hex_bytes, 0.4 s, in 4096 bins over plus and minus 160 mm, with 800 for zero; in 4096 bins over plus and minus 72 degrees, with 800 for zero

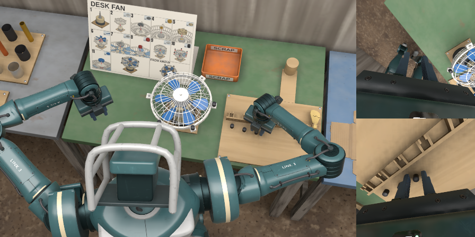R 241 1555 688, 0 100 0, 83 0 -55, 27. L -314 1346 663, -1 100 1, 88 0 47, 29. Base. Camera 1574, -3 90 43, 100 4 0

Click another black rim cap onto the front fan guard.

7FE7FF807800800800FFF800800800800800800BC2800800800
